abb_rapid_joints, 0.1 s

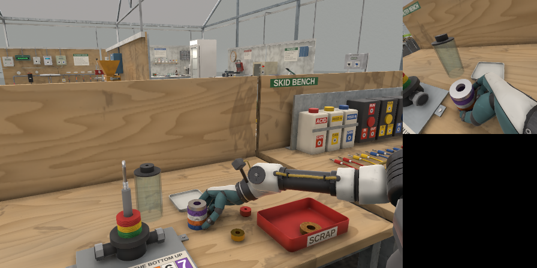R joints 5 31 78 58 -30 28, 523 -390 -5, 42 61 -67, 82 -57 0, 31, tips 15 14 124, 14 76 125, 6 44 68, -10 40 60, -21 39 54. Torso joints 413. Base. Camera 227 232 413, 41 -88 -24, -91 -41 -1
MoveAbsJ [4.8,30.8,77.6,58.2,-30.1,28.2], vmax, fine, tool0;
g_MoveTo 30.6;
Set_thumb [14.7,14.3,124.5];
Set_index [14.0,76.1,125.4];
Set_middle [6.4,43.6,67.7];
Set_ring [-9.8,39.8,59.6];
Set_little [-21.1,39.5,53.9];
Set_torso [412.8];
Set_base [0.0,0.0,0.0];

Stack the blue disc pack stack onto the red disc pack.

MoveAbsJ [4.2,31.4,79.0,57.3,-30.5,30.0], vmax, fine, tool0;
g_MoveTo 15.9;
Set_thumb [16.1,33.5,121.4];
Set_index [16.2,58.1,122.3];
Set_middle [6.3,43.6,65.4];
Set_ring [-9.8,40.9,57.3];
Set_little [-21.1,40.5,52.4];
Set_base [0.1,-0.1,0.0];
